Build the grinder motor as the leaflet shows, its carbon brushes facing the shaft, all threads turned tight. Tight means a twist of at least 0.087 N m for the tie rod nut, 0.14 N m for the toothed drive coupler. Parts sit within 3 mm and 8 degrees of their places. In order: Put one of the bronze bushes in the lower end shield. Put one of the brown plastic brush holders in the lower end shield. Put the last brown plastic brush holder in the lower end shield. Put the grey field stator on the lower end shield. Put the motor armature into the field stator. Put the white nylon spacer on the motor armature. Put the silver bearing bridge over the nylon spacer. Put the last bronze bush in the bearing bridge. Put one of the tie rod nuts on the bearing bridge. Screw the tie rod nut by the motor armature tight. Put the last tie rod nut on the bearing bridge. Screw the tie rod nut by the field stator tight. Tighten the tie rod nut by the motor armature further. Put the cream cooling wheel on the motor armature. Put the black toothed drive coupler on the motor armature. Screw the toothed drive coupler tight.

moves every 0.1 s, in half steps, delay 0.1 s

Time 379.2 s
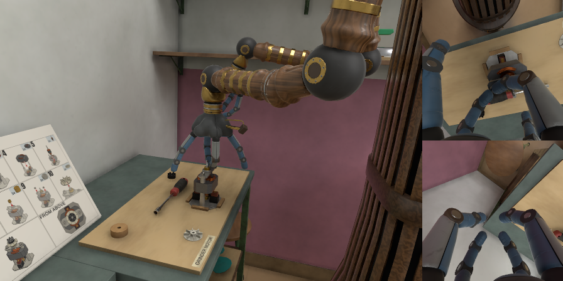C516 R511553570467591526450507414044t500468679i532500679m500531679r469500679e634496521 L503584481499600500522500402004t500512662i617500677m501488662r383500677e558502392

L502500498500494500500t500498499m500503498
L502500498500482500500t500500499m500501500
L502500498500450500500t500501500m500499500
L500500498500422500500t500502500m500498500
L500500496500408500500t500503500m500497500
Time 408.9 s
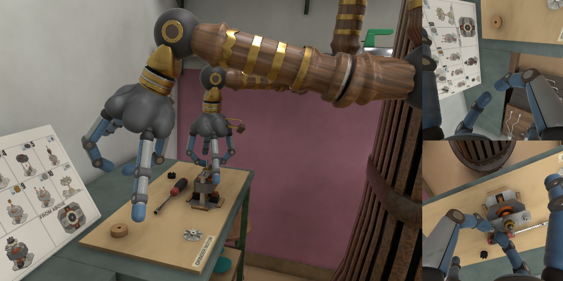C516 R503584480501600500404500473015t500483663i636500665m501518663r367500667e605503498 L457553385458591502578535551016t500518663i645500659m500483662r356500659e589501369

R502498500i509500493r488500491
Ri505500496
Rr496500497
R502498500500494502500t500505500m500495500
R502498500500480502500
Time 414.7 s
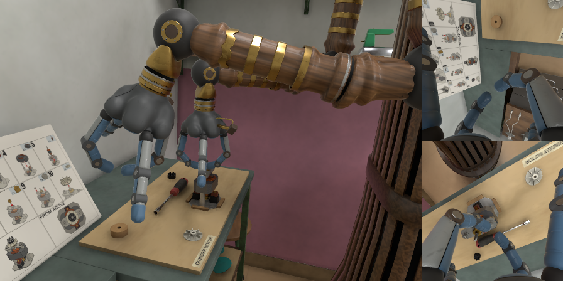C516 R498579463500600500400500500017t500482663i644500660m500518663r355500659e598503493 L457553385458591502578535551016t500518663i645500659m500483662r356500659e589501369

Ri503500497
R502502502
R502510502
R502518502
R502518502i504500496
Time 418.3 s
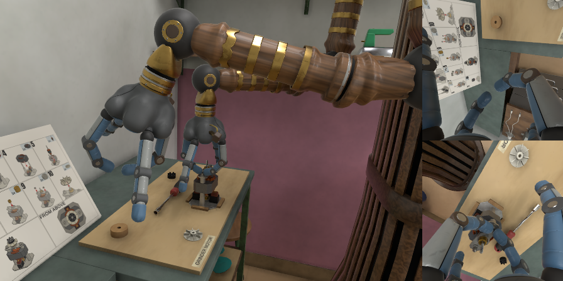C516 R498583463500600500411500546004t500488664i616500677m503512664r384500677e598503492 L457553385458591502578535551016t500518663i645500659m500483662r356500659e589501369

R502500500498502500500
Rt501516487m494477479
hold
hold
R502500500500508500500
R502500500500514500500
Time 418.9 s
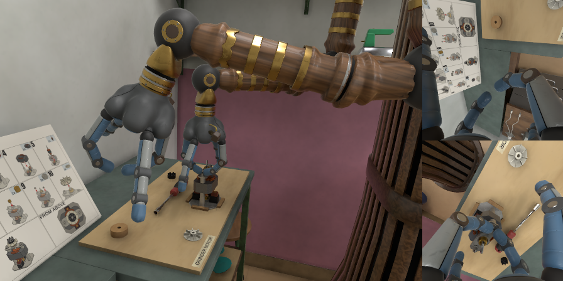C516 R498583463500600499412500547004t500488664i616500677m503512664r384500677e598503493 L457553385458591502578535551016t500518663i645500659m500483662r356500659e589501369

R502500500500510500500
hold
R502500500500502500500t501516487m493477479
hold
hold
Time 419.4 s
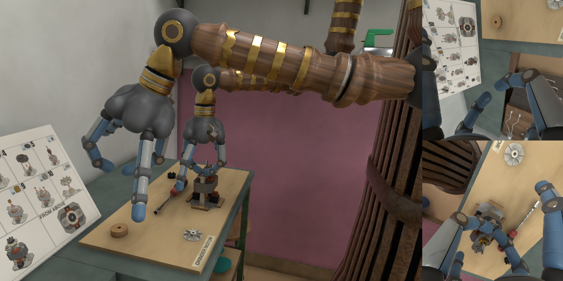C516 R498583463501600499415501553004t500488665i616500677m503512664r384500677e597503492 L457553385458591502578535551016t500518663i645500659m500483662r356500659e589501369

R502500500500508502500
R502500500500514502500t501516487
R504500500500510500500t501516487
Rt501516487m492477479
R504500502500502500500t501515487m492476478
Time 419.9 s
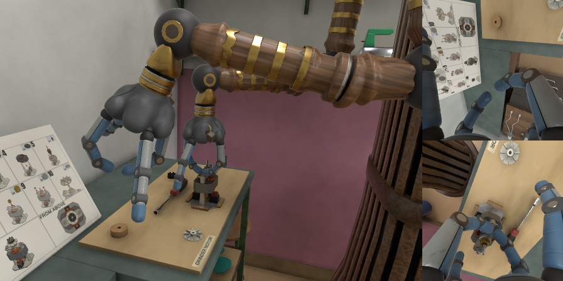C516 R498583463500600499419500558004t500489665i616500677m503512664r384500677e598503492 L457553385458591502578535551016t500518663i645500659m500483662r356500659e589501369

Rt501515487
Rt501512490m497482484
R504500500500494500500t500504497m498493495
R502500500500484500500t500499500m500501500
R502500500500464500500t500498500
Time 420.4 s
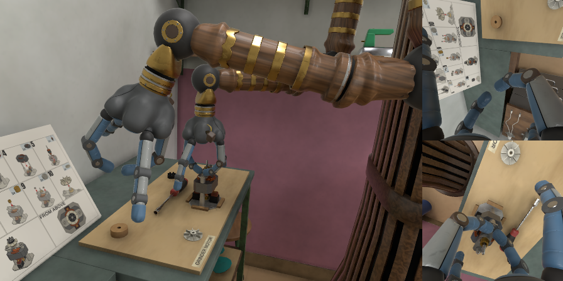C516 R498583463500600500416501554004t500488665i616500677m502512664r384500677e597503492 L457553385458591502578535551016t500518663i645500659m500483662r356500659e589501369

R502500500500442500500t500497500m501502500
R502500500500432502500t500497500m501503500
R502498500500436502500t500495499i515500492m499506499r486500493
R502498500500462500500t500497499i517500491m498504499r483500491
R502498500500488500500i520500487r483500490
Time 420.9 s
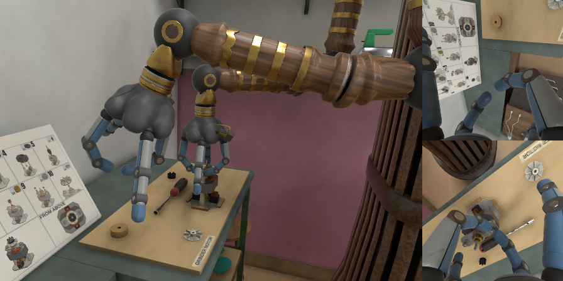C516 R498584463500600500400500505015t500483664i628500671m501517663r373500672e598503492 L457553385458591502578535551016t500518663i645500659m500483662r356500659e589501369

Rt500500499i515500489r484500489
Ri512500491r487500490
Rt500504500i508500493m499497500r490500492
Rt500505500m499495500
Rt500505500i501500499m500495500
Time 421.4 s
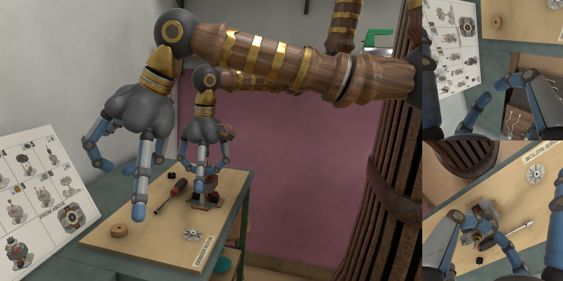C516 R498584463500600500400500505010t500486663i643500661m500515663r355500658e598503492 L457553385458591502578535551016t500518663i645500659m500483662r356500659e589501369

Rt500505500m500494500
Rt500505500m500494500
Rt500500499m500494499
Rt500504496i502500498m500495495r501500501
Rt500509492i498500501m500487488r505500505
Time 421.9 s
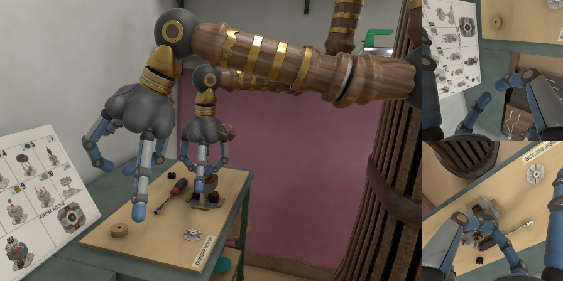C516 R498584463500600500400500505003t500488664i643500660m500511664r354500658e598503492 L457553385458591502578535551016t500518663i645500659m500483662r356500659e589501369

R502500502500502500500t500515488i495500504m500481482r507500506
R502500502500514500500t500515488i493500506m500479481r508500507
R502500502500528500500i494500504r509500507
R502500500500534500500i495500503r507500505
R502500500500534500500t500515487i495500503m499478480r506500504
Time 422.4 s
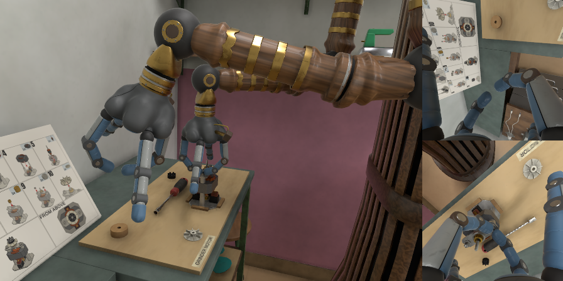C516 R498583463500600500402500522003t500488664i632500669m501511664r367500668e597503492 L457553385458591502578535551016t500518663i645500659m500483662r356500659e589501369

R502500500500532500500i492500505r504500503
R502500500500530500500i492500505m497478480r505500503
R502500498500520500500
Ri496500502r502500501
Ri497500501m495478480r503500501
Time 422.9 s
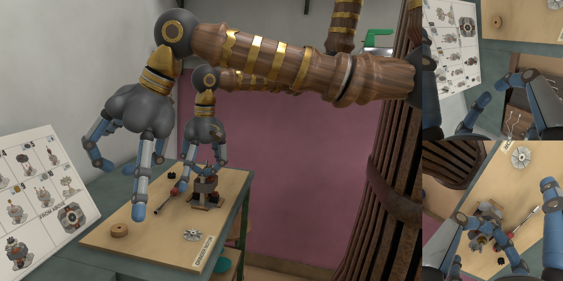C516 R498583463501600500409501542004t500488664i623500674m503511664r374500672e597503492 L457553385458591502578535551016t500518663i645500659m500483662r356500659e589501369

hold
R502500498500502502500i496500501r504500502
R502500498500508502500i495500502r506500503
R502500498500514500500
hold
Rm494477479r503500501
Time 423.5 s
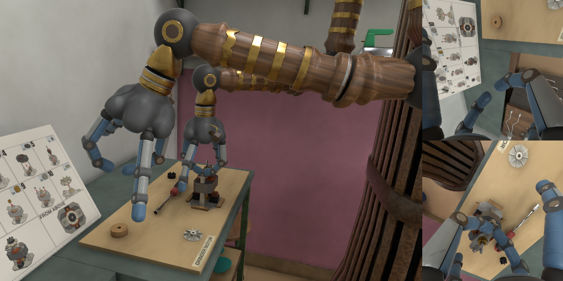C516 R498583463500600500412500548004t500488664i617500676m503512664r381500676e597503492 L457553385458591502578535551016t500518663i645500659m500483662r356500659e589501369

hold
hold
R502500500500508500500
R502500500500516500500
hold
hold
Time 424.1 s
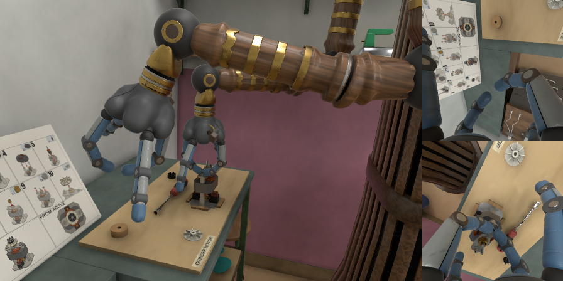C516 R498583463500600500416500554004t500488664i616500677m503511664r384500677e597503492 L457553385458591502578535551016t500518663i645500659m500483662r356500659e589501369

hold
R504500502500496500500t501508494m497488490
R504502502500486500500t500501500m500499500
R504502502500468500500t500499500m500501500
R504502504498450500500t500498500m500502500
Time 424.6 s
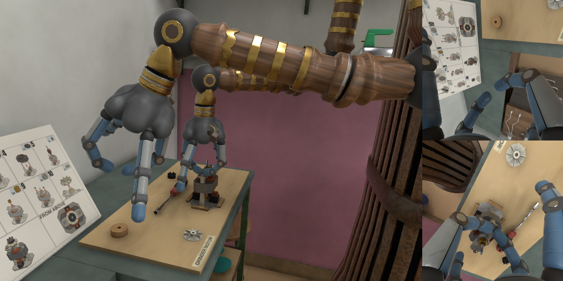C516 R498584463500600500410500543004t500488664i616500677m502512664r384500677e597503492 L457553385458591502578535551016t500518663i645500659m500483662r356500659e589501369

R504502504498442500500t500497500m500503500
R502500502500446502500t500496500m500503500
R502498502500466502500t500496499i512500494m499505499r488500494
Ri517500491r481500489
Rt500499499i517500490m498502499r481500488
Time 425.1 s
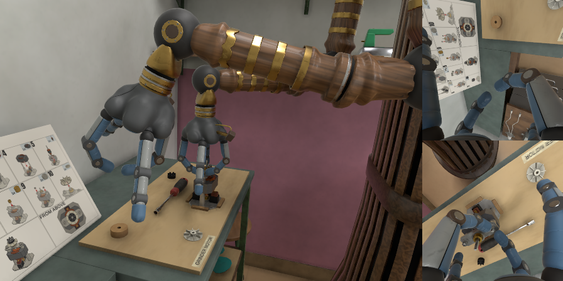C516 R498584463500600499400500506015t500483663i626500672m502517663r373500672e598503493 L457553385458591502578535551016t500518663i645500659m500483662r356500659e589501369

Ri516500489r484500489
Rt500503500i514500489m499497500r487500490
Rt500505500i510500492m499495500
Rt500505500m500495500
Rt500505500m500495500
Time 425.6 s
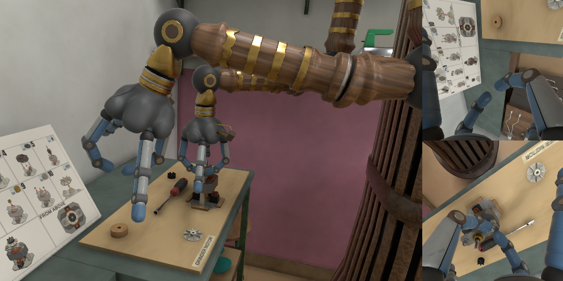C516 R498584463500600499400500507007t500487663i646500658m500513663r355500658e598503493 L457553385458591502578535551016t500518663i645500659m500483662r356500659e589501369

Rt500505500m500495500
Rt500500499m500495500
R502500500t500503497m500495496r501500501
Rt500504496i498500502m500494494r504500503
Ri496500503m500495495r506500505
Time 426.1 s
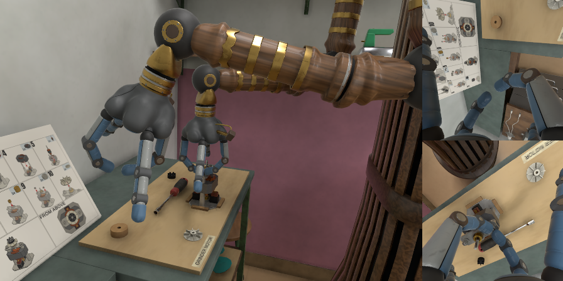C516 R498584463500600499400500507003t500488663i646500658m500511663r356500659e598503493 L457553385458591502578535551016t500518663i645500659m500483662r356500659e589501369

Ri496500504m500494495r506500505
R502500500500502500500t500505496i496500503m500493494r506500505
R502500500500516500500t500506496i494500505m500492494r506500504
R502500500500530500500m500491493r505500504
R502500500500536500500i495500504m500490492r504500503
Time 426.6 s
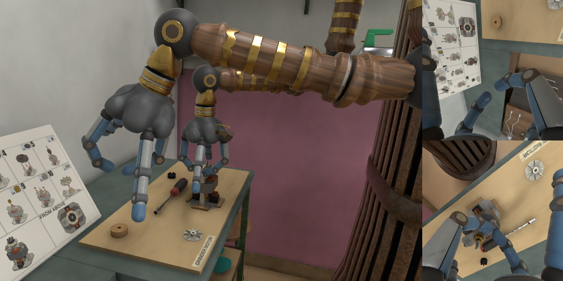C516 R498584464500600500402500522004t500488663i637500665m501512663r365500666e598503492 L457553385458591502578535551016t500518663i645500659m500483662r356500659e589501369

R502500500500536500500t500507495m499489492r504500503
R502500500500536500500
R502500500500534500500t500508493i498500501m498487490r503500502
R502500500500520500500t500509493i498500501r503500502
Ri497500502m496486489r503500502
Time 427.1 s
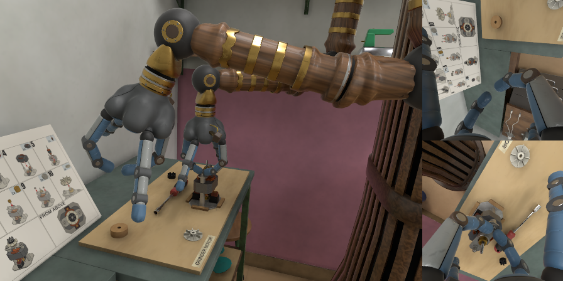C516 R498584464500600500411501546004t500488663i633500668m503512663r370500669e598503492 L457553385458591502578535551016t500518663i645500659m500483662r356500659e589501369

Rt500510492i495500503m496485488r503500502
hold
R502500500500504500500t500511492i495500503m496484487r503500501
R502500500500512500500t500511491i495500503m496483486
R502500500500520500500t500512490i495500503m495482485r503500502
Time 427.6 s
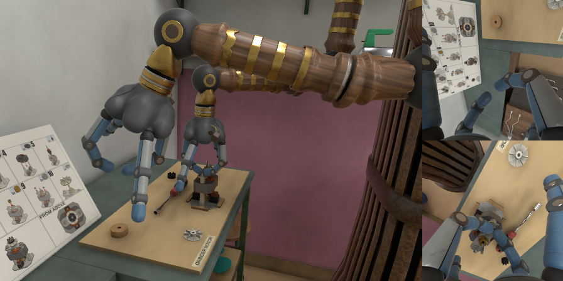C516 R498584464501600500413501550004t500488664i627500671m503512663r374500672e598503492 L457553385458591502578535551016t500518663i645500659m500483662r356500659e589501369

R502500500500516500500i495500502r504500502
R502500500t500513490i496500502m495481484r505500502
Rt500513489i496500502m495480483r504500502
Rm495479482r503500501
R502500500500502502500t501514488i497500502r503500502
R502500500500512502500t501515488i497500501m495478481r503500502
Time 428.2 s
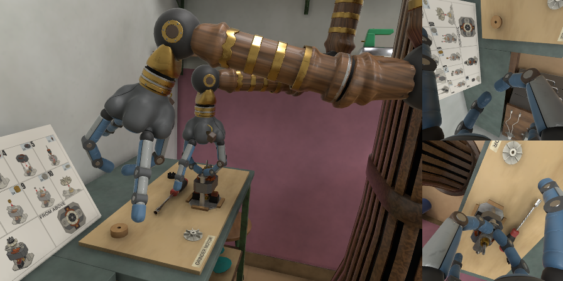C516 R498584463501600500417501556004t500488664i620500675m502512663r380500675e598503492 L457553385458591502578535551016t500518663i645500659m500483662r356500659e589501369

R502500500500520500500
R502500500500516500500t501515488i497500501r503500501
hold
hold
R502500500500494500500t501511491m497483486
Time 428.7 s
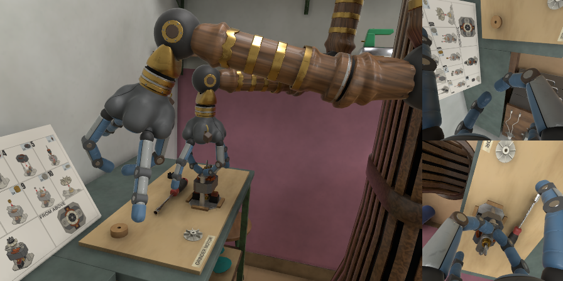C516 R498584463500600500423500564004t500489664i616500677m503512664r385500677e598503492 L457553385458591502578535551016t500518663i645500659m500483662r356500659e589501369

R502500500500484500500t500504497m498494496
R502498500500460500500t500499500i501500500m500501500
R502498500500434500500t500498500
R502498500500424500500t500497500m501502500
R502498500500428500500t500496500i506500497m500505500r492500497
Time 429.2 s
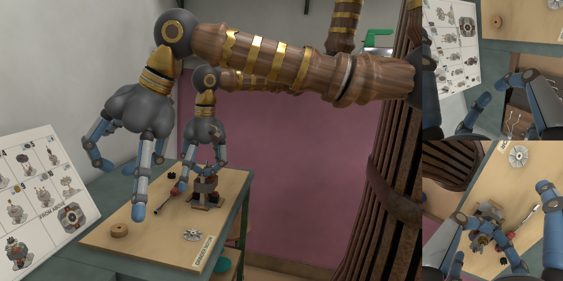C516 R498584463500600500405500532006t500487664i617500676m502513664r385500677e598503492 L457553385458591502578535551016t500518663i645500659m500483662r356500659e589501369

R502500500500456500500t500496500i517500491m499505500r481500490
Rt500497499i517500490m498503499r480500488
R502498502500498500500i515500490r482500487
Ri510500492r487500490
Ri510500492
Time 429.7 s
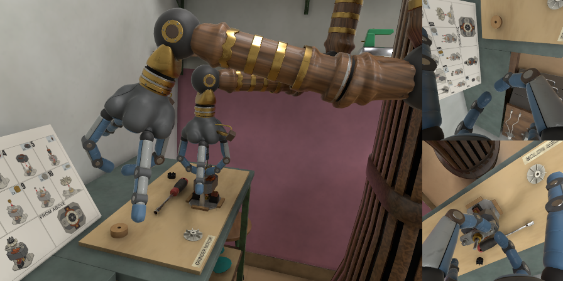C516 R498584463501600500400501504015t500482663i637500665m500517663r361500663e597503492 L457553385458591502578535551016t500518663i645500659m500483662r356500659e589501369

Rt500503500i508500493m500498500r495500496
Rt500505500m500495500
Ri502500498
Rt500505500m500495500
Rt500505500m500495500
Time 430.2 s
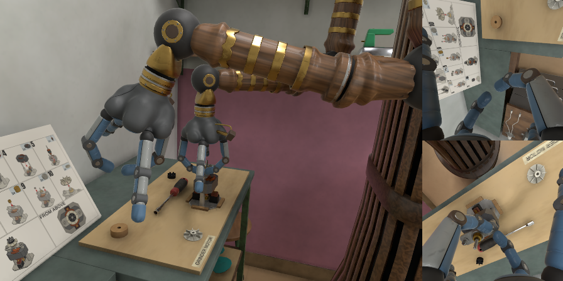C516 R498584463501600500400501505006t500487663i646500658m500513663r354500658e597503492 L457553385458591502578535551016t500518663i645500659m500483662r356500659e589501369

Rt500502500m500495500
R502500500m500499499
Rt500506494i497500503m500491492r503500503
R502500500500502502500t500511490i492500506m500484485r507500506
R502500500500514502500t500514488m500479481r507500506
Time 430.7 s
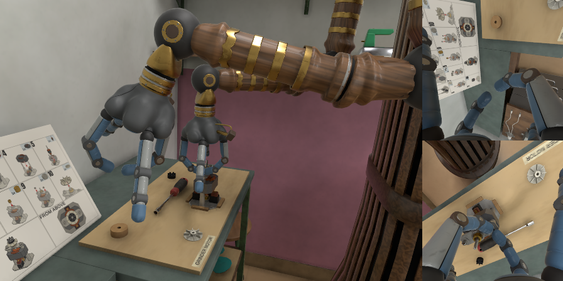C516 R498584463500600500400500505003t500488663i643500660m500511663r357500660e598503492 L457553385458591502578535551016t500518663i645500659m500483662r356500659e589501369

R502498500500528500500i492500506r508500506
R502498500500534500500t500515488i492500506m499478481r508500506
R502500500500532500500i492500505r508500506
R502500500500520500500i492500505r508500505
R502500498500508500500i492500505r508500505
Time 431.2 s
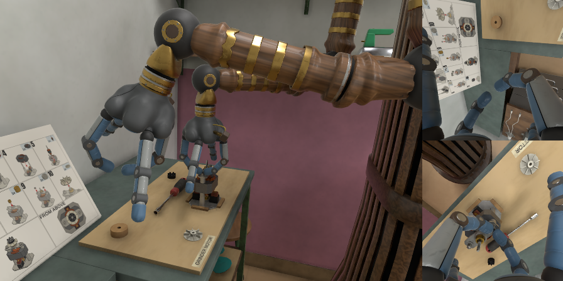C516 R498584463500600500404500529004t500488664i630500669m503512664r368500669e598503492 L457553385458591502578535551016t500518663i645500659m500483662r356500659e589501369

Ri492500505m496478480r506500504
Ri491500505r507500504
Ri492500504r505500502
R502500498500508500500
R502500498500514500500i496500502r503500501
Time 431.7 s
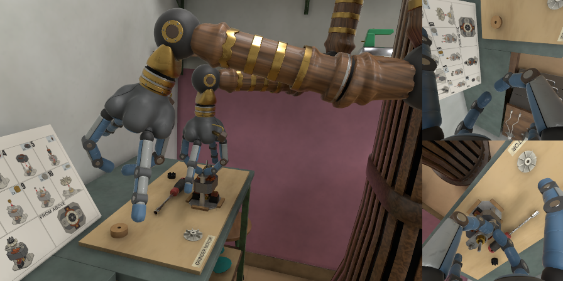C516 R498584463500600500405500531004t500488664i618500676m503512664r379500675e598503492 L457553385458591502578535551016t500518663i645500659m500483662r356500659e589501369

R502500498500510500500r505500502
hold
hold
R502500498498508502500
R502500498498516502500
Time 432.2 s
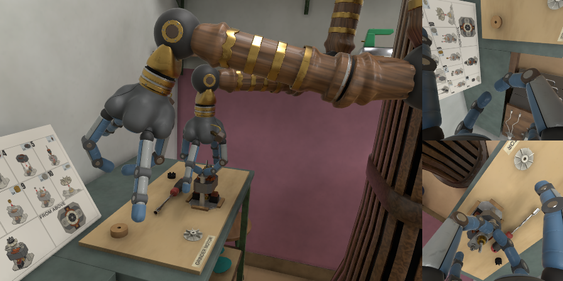C516 R498584463500600500407500538004t500488664i616500677m503512664r383500676e598503492 L457553385458591502578535551016t500518663i645500659m500483662r356500659e589501369

R502500500500512500500
Rm495477479r501500501
hold
hold
R502500500500508500500
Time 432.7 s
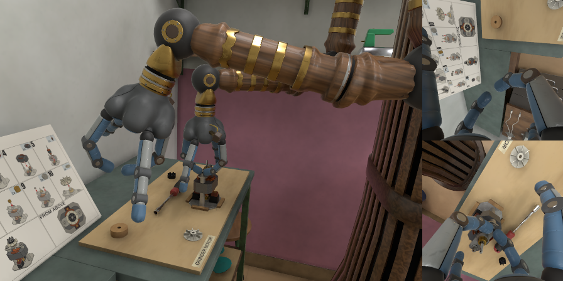C516 R498583463500600500410500544004t500488664i616500677m503512664r384500677e598503492 L457553385458591502578535551016t500518663i645500659m500483662r356500659e589501369

R502500500500514500500
R502500500500510500500
hold
hold
R502500500500496502500t500508494m496488491
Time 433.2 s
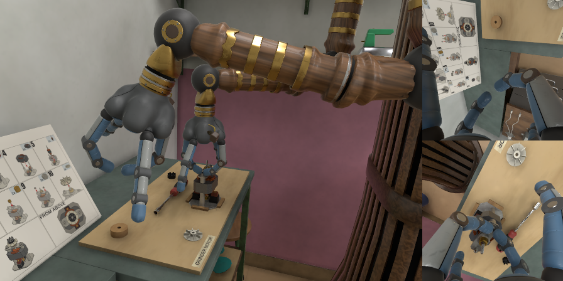C516 R498583463501600500413501549004t500488664i616500677m503512664r384500677e597503492 L457553385458591502578535551016t500518663i645500659m500483662r356500659e589501369

R502500500500484502500t500500499m500499500
R502500500500452500500t500499500m500501500
R502500500500428500500t500498500m500502500
R502500500500448500500t500497500m501503500
R502498500500480500500t500497500m500504500
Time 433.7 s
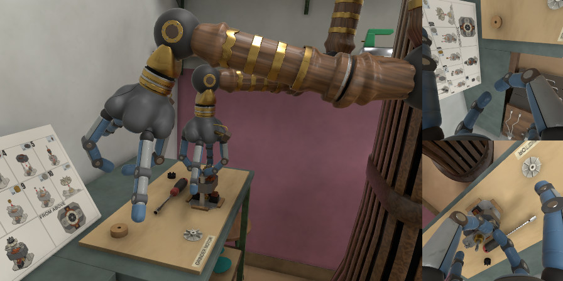C516 R498584463500600500401500511008t500486664i616500677m503513664r384500677e598503492 L457553385458591502578535551016t500518663i645500659m500483662r356500659e589501369

Rt500496499i514500493m499505499r486500493
Ri519500489m498503499r481500490
R504500502t500499499i519500489r483500490
Ri515500489r488500492
R502502502500504500500i511500491m499500500r492500494
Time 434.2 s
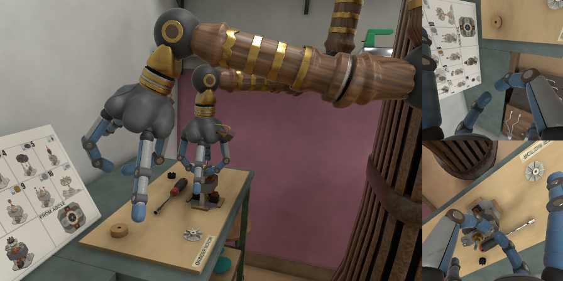C516 R498584463500600500400500510015t500483663i639500664m501517663r364500666e598503492 L457553385458591502578535551016t500518663i645500659m500483662r356500659e589501369

R502504502i505500496r493500494
Ri503500497
Ri504500497r495500496
Ri505500496
Ri507500494r495500496
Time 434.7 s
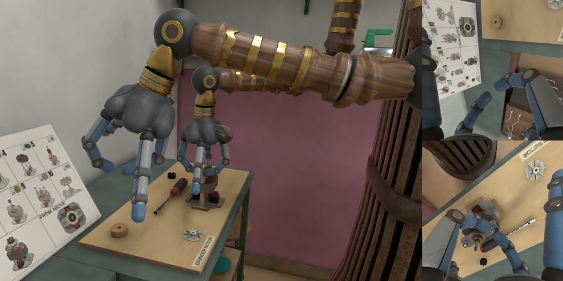C516 R498584463500600500401500511015t500483663i641500662m500517663r359500662e597503492 L457553385458591502578535551016t500518663i645500659m500483662r356500659e589501369

Rt500503500m500497500r495500496
Rt500505500m500495500
Rt500505500m500495500
Rt500505500m500495500
Rt500500499m500495500
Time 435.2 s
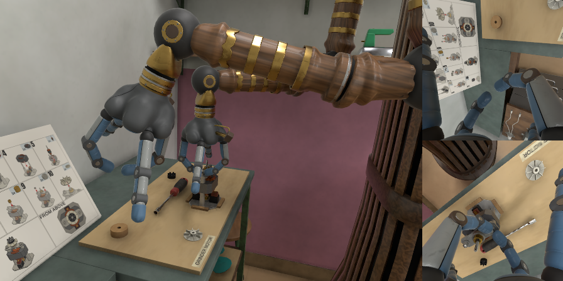C516 R498584463500600500401500511005t500488663i645500658m500512664r356500659e598503492 L457553385458591502578535551016t500518663i645500659m500483662r356500659e589501369

Rt500503497m500495496r499500499
Rt500504497i498500501m500495495r501500500
Ri497500502m500495495r501500501
R504500500500504500500i497500503r501500501
R502500500500516500500t500504498i495500504m500494496
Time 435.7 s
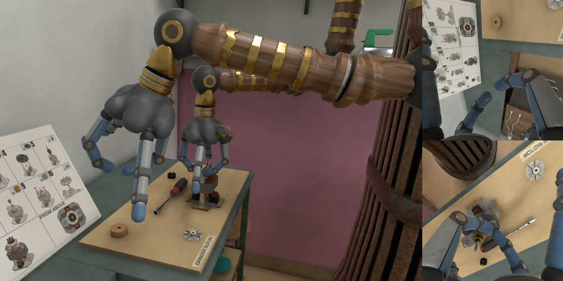C516 R498584463500600500401500514004t500488663i643500661m501512663r359500662e598503492 L457553385458591502578535551016t500518663i645500659m500483662r356500659e589501369

R502500502500528500500t500505497i493500505m500493495r501500500
R502500500500534500500i495500504m499492494r502500501
R502502500500532502500t500506496i496500503m498491493r502500502
R502502500500520502500i496500503m498490493r507500505
Rt500507496i495500503m498489492
